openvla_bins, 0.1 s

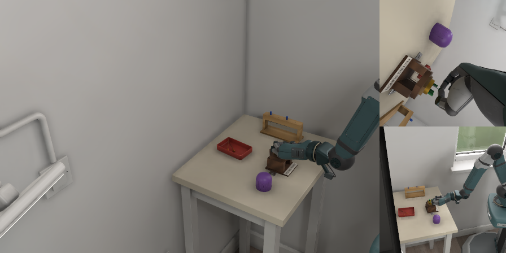R 307 57 1476, -12 -30 95, -99 11 -9, 0, tips 18 36 106, 19 53 108, 6 44 67. Camera 923, -5 -86 -51

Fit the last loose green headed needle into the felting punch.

128 131 130 128 128 128 0 128 128 128 128 128 128 128 128 128
